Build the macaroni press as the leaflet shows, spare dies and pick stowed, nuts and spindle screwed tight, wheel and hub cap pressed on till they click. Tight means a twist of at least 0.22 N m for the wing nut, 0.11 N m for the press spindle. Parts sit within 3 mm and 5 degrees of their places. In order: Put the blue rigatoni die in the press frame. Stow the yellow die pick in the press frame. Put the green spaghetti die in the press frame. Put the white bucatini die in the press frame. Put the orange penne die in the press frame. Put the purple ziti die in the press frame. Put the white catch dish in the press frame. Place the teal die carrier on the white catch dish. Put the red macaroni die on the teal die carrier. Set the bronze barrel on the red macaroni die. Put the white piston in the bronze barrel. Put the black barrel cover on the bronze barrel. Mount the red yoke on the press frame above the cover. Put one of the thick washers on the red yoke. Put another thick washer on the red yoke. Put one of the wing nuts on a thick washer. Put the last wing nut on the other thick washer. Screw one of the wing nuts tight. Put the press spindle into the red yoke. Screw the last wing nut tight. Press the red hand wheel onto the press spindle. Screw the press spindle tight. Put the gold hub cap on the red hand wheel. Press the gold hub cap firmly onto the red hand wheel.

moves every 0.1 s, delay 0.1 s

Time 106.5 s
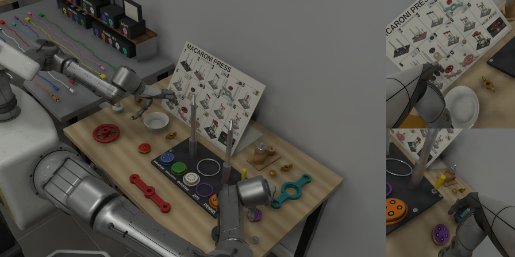C542 R558766451500600500550500586078t511504634i526598636m506598635r489544571e518692347 L470761562500600500417500444104t506539615i525358612m506358613r489361611e365706579

R498506500t501504500i499496500m500495500 Lt501495503i500508507m500507507r500506507
R499511500 Lt501492506i500511509m500510509r500511511
R499516500t501504500i500496500m500495500 Lt501490509i500511509m500511509r500511509
R499516499t501504500i500496500m500495500 Lt501488509i500511509m500511509r500511508
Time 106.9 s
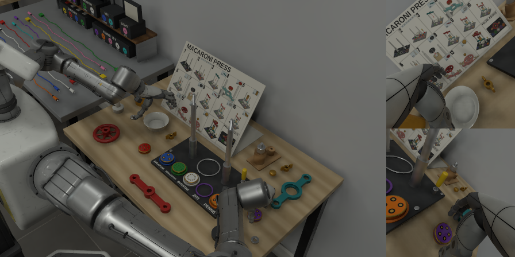C542 R558771451500600500550500586069t512508634i525594636m506593635r489544571e518695348 L470761562500600500417500444104t506531621i525369622m506368622r489370621e365706579

R499512499t501504500i500496500m500495500 Lt501489506i500511508m500511508r500506504
R499507500t501504500i500496500m501495500 Lt501490504i500504504m500505504r500505504
Rt501504500i500496500m501495500 Lt501494502i500504503m500504503r500503502
R498499500t501504500i500495500m500495500 Lt499504498i500502501m500501500
